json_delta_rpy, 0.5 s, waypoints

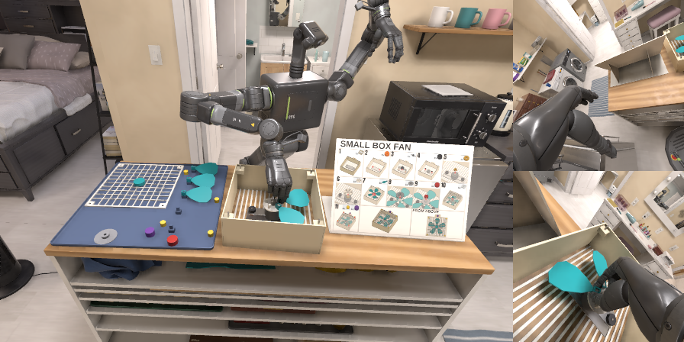R 522 -312 78, 0 0 -100, 99 -16 0, 1, tips 15 35 124, 16 57 126, 7 45 62, -10 43 55, -22 42 51. L 262 239 442, 0 0 -100, -100 0 0, 96, tips 15 12 123, 21 -106 124, 4 -106 125, -13 -107 122, -28 -104 102. Base. Camera 1128 -680 640, -76 35 -55, 40 92 3

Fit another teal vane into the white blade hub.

{"right": {"position": {"x": -0.4, "y": -0.4, "z": -5.1}, "grip": 0.00, "thumb": {"thumb_x": 1.5, "thumb_y": 11.8, "thumb_z": -4.1}, "index": {"index_x": 2.5, "index_y": -12.4, "index_z": -4.9}, "middle": {"middle_x": 0.0, "middle_y": 0.0, "middle_z": -0.1}, "ring": {"ring_x": -0.3, "ring_y": -0.6, "ring_z": 0.2}, "little": {"little_x": 0.4, "little_y": 0.0, "little_z": -0.1}}, "left": {"position": {"x": -0.1, "y": 0.1, "z": 0.0}}}
